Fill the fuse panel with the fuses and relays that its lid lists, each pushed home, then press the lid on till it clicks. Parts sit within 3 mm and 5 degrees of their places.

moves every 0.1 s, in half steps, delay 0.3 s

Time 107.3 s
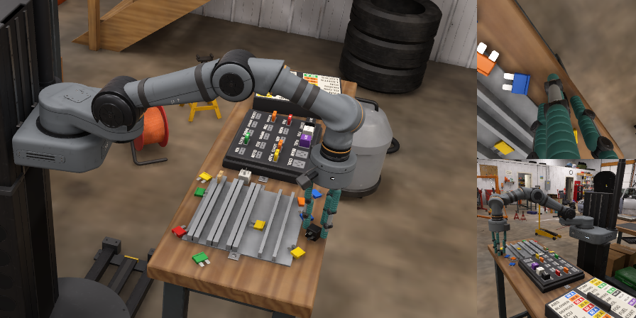C533 R572721531500600499599500490036e515637544

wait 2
R497482505498512501500
R496464514496528501500
R490462528492554500500
R487472540487578500500e489470539
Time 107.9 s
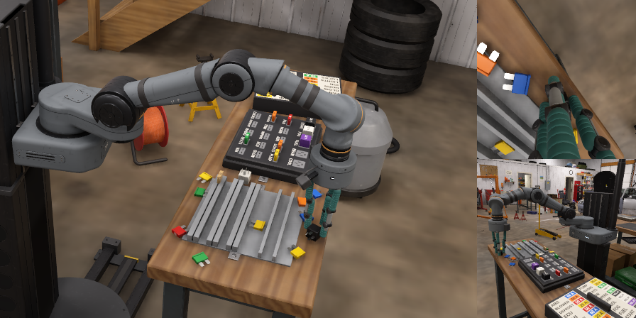C533 R572721531500600499599500489033e515637544

R485480546484588496500e491472545
R484488544482590495500
R484492544483590493500
R485494546483590491500
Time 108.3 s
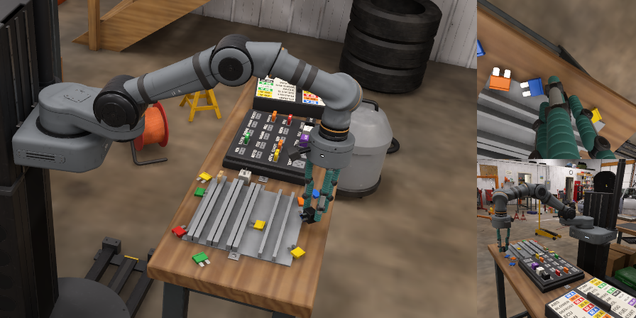C533 R570714538498600492584497446033e514631550

R484494544481590487500
R484492544480590483500
R484492543482588481500
R484494544482586481500
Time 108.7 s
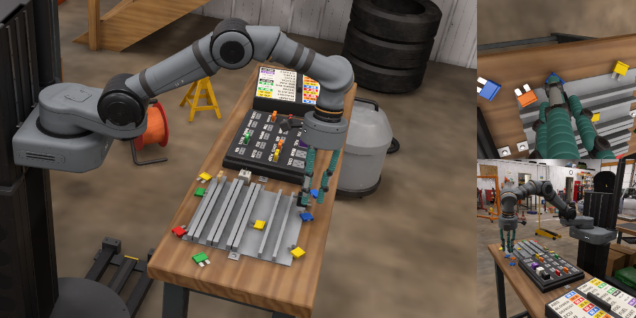C533 R567712546496598482540485410033e512627561

R484494544478586477500
R484494544478586475500
R485494546479584471500e501506544
R484498543478582469500
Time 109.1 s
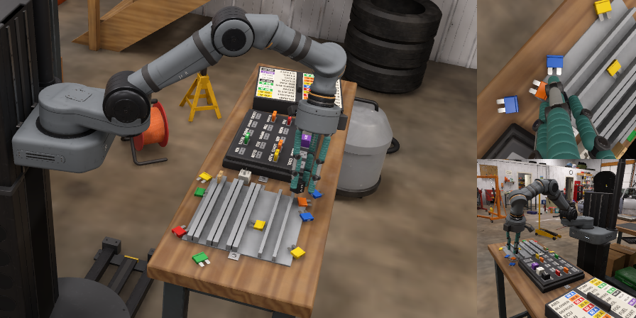C533 R563710557493595469466469411033e511624572

R484508538479576471500
R490516535482562474500
R494524523489536485500
R498524507496512495500
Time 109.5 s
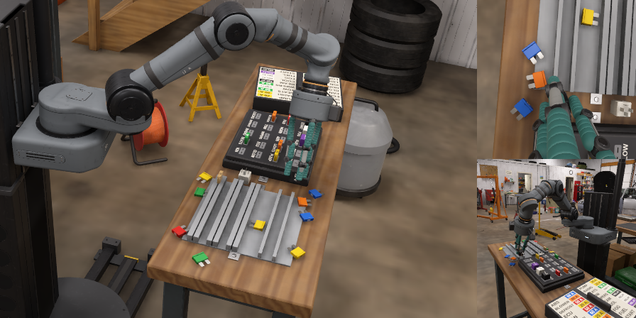C533 R560709565491591459420469448033e512625582

R501516502
R502504508504500499500
R502492514516500497500
R502484514527500494500
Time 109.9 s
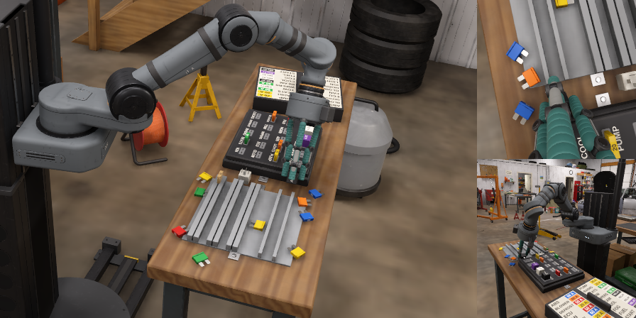C533 R559714570489588454406476477033e513629588

R503482518533500492500
R505484524535500491500
R506488527537500491500
R505490530533498492500
